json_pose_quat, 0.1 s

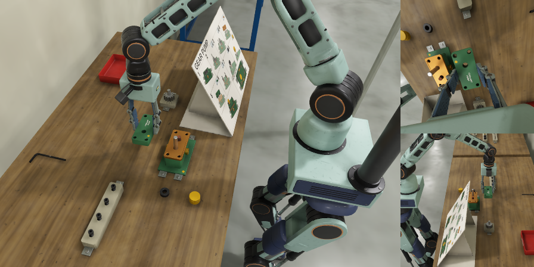R 542 43 116, 0 0 -100, 100 -1 0, 52. Base. Camera 254 703 822, 12 -68 -72, -98 -21 3
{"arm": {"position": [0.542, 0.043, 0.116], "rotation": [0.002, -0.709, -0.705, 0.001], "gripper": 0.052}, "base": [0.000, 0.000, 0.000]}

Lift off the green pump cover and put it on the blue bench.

{"arm": {"position": [0.549, 0.044, 0.069], "rotation": [-0.001, -0.709, -0.705, -0.004], "gripper": 0.043}}
